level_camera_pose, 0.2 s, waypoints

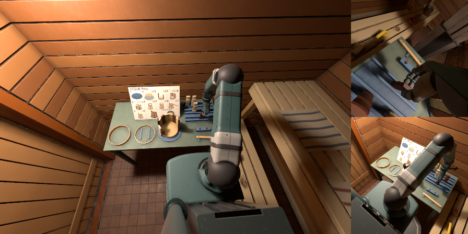R 235 807 563, -7 93 36, 4 37 -93, 14, tips 15 33 125, 24 63 125, 7 61 126. Base. Head -4 58. Camera 1744, 0 85 53, 100 0 0
R559702391493593536504537407014t500500500i500500500m500500500 B500500500 E500500

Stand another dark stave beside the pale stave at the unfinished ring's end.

R559702391492593536504537407007t500503500i500496500m500496500
